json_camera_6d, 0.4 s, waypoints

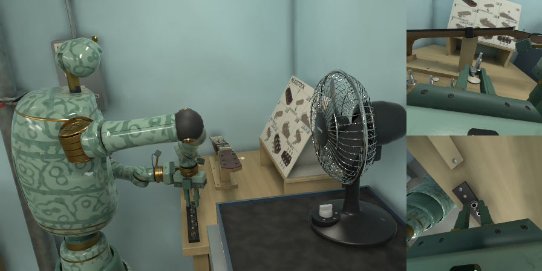R -39 247 1417, 8 94 32, 96 1 -28, 22. L -40 137 1552, 99 -12 5, 8 33 -94, 24. Base. Camera 735, -9 -94 -33
{"right": {"position": [-0.039, 0.247, 1.417], "rotation": [0.264, -0.334, 0.905, 0.961, 0.012, -0.276], "gripper": 0.022}, "left": {"position": [-0.040, 0.137, 1.552], "rotation": [-0.100, -0.935, -0.339, 0.084, 0.332, -0.940], "gripper": 0.024}, "base": [0.000, 0.000, 0.000]}

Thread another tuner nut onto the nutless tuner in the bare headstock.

{"right": {"position": [-0.039, 0.254, 1.419], "rotation": [0.269, -0.341, 0.901, 0.960, 0.018, -0.279], "gripper": 0.000}, "left": {"position": [-0.040, 0.137, 1.552], "rotation": [-0.100, -0.935, -0.339, 0.083, 0.332, -0.940], "gripper": 0.000}, "base": [0.000, 0.000, 0.000]}
